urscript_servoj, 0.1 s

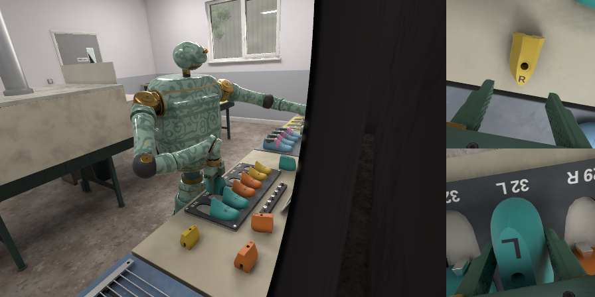R joints 58 34 -84 122 93 -113 106, 319 -106 67, -1 1 -100, -29 96 1, 55. L joints 51 63 -48 72 104 -102 -45, 467 529 99, -1 0 -100, -98 -19 1, 62. Torso joints 364. Base. Camera 1009 -725 625, -66 65 -37, 72 69 -6
servoj([1.0113, 0.5953, -1.4702, 2.1328, 1.6207, -1.9735, 1.8486]) # right
rq_move(127) # right
servoj([0.8828, 1.1080, -0.8408, 1.2518, 1.8163, -1.7792, -0.7929]) # left
rq_move(112) # left
set_torso([0.364])
set_base([0.000, 0.000, 0.0000])

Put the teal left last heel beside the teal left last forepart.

servoj([1.0131, 0.5862, -1.4651, 2.1102, 1.6206, -1.9682, 1.8324]) # right
rq_move(150) # right
rq_move(113) # left
set_base([0.000, 0.000, -0.0005])
